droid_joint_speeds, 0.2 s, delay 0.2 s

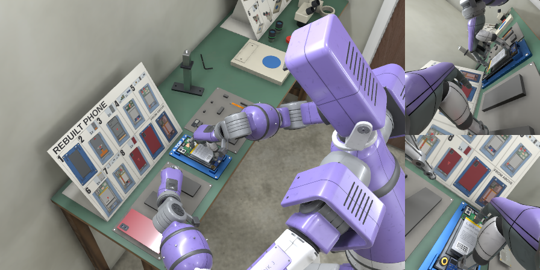R joints 70 11 -55 111 10 -103 58, 498 23 37, 1 0 -100, 100 0 1, 50, tips 15 2 125, 15 91 125, 6 44 67, -10 41 59. L joints 60 69 -47 109 112 -25 -68, 520 194 58, 47 -27 -84, -31 84 -44, 55, tips 15 1 125, 15 -94 126, 6 -44 74, -10 -40 66. Torso joints 407. Base. Camera 87 708 1159, 32 -52 -79, -85 -53 0

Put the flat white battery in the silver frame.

[-0.19, 0.13, 0.18, 0.10, 0.13, 0.33, 0.03, 0.63, 0.000, 0.000, 0.000, 0.000, 0.000, 0.000, 0.000, 0.000, 0.000, 0.000, 0.000, 0.000, 0.00, 0.00, 0.00, 0.00, 0.01, 0.00, -0.01, 0.42, 0.000, 0.000, 0.000, 0.000, 0.000, 0.000, 0.000, 0.000, 0.000, 0.000, 0.000, 0.000, 0.000, 0.000, 0.000, 0.00]
